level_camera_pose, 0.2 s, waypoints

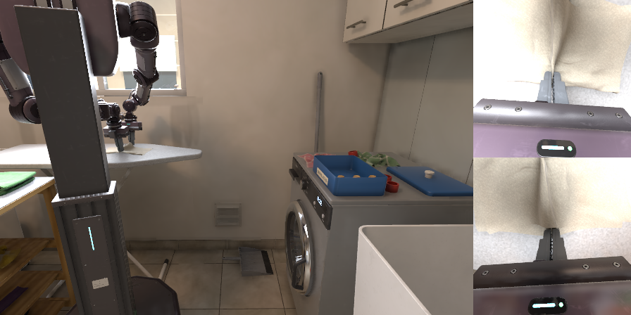R -597 350 1388, -2 99 -17, -100 0 9, 2. L -605 349 1263, 1 99 17, 100 0 -8, 2. Base. Camera 407, 0 30 95, 100 0 0
R351588597498599483400500509002 L349587566501599517600500492002 B500500500

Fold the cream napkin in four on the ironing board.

R351582597497599490400497508000 L349582566501598519600501490005
